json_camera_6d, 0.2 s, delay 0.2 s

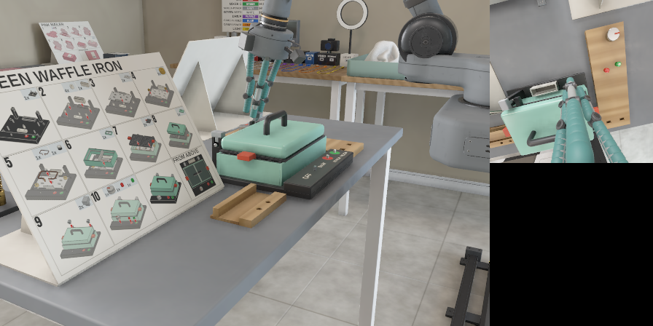R 21 -130 1189, -21 89 41, -1 -42 91, 21. Base. Camera 355, 0 -95 -31
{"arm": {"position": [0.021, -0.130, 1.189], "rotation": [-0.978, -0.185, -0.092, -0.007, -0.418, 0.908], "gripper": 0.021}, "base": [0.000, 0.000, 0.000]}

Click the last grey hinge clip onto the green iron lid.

{"arm": {"position": [0.023, -0.126, 1.189], "rotation": [-0.978, -0.185, -0.093, -0.007, -0.418, 0.908], "gripper": 0.010}, "base": [0.000, 0.000, 0.000]}
